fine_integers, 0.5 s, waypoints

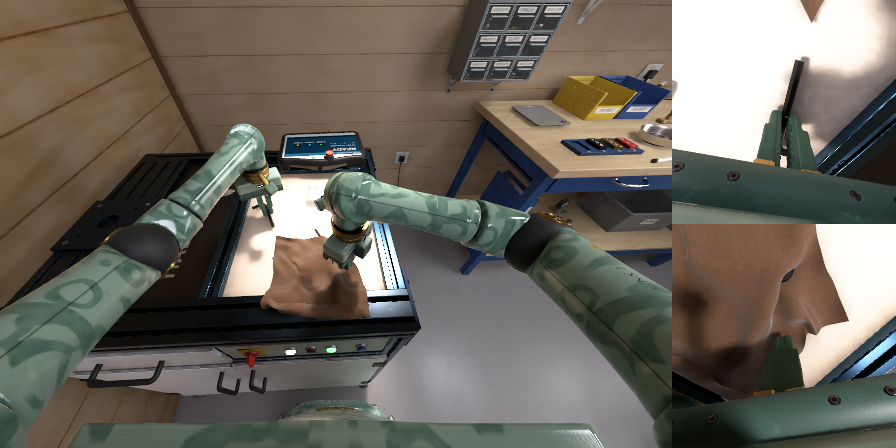R 414 -25 935, 1 0 -100, 81 -59 0, 0. L 603 202 921, 0 1 -100, -42 91 1, 8. Base. Head 0 49. Camera 139 0 1388, 66 0 -75, 0 -100 0
41354,-2506,93539,27952,14299,75,0,60266,20170,92144,6751,-30676,-112,768,0,0,0,4,8501

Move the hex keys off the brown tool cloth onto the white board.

40946,-2316,92708,28738,12824,119,0,60254,20216,91465,6756,-30676,-117,36,16,-4,-4,20,8507
